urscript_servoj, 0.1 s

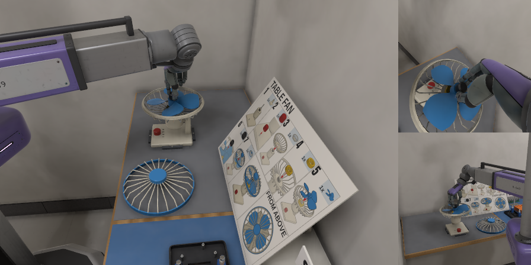R joints -41 92 130 37 -87 -83, 438 484 177, 0 0 -100, -55 83 0, 22, tips 15 28 122, 24 65 123, 6 65 123, -8 32 78, -18 32 70. Torso joints 709. Camera 717 -220 596, -21 77 -61, 96 27 1
servoj([-0.7120, 1.6030, 0.130, 0.6383, -1.5224, -1.4490])
rq_move(195)
set_thumb([0.015, 0.028, 0.122])
set_index([0.024, 0.065, 0.123])
set_middle([0.006, 0.065, 0.123])
set_ring([-0.008, 0.032, 0.078])
set_little([-0.018, 0.032, 0.070])
set_torso([0.709])

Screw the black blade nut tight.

servoj([-0.7163, 1.6043, 0.107, 0.6125, -1.4015, -1.2770])
rq_move(238)
set_thumb([0.016, 0.040, 0.119])
set_index([0.023, 0.060, 0.122])
set_middle([0.006, 0.062, 0.121])
set_ring([-0.008, 0.031, 0.075])
set_little([-0.017, 0.031, 0.066])
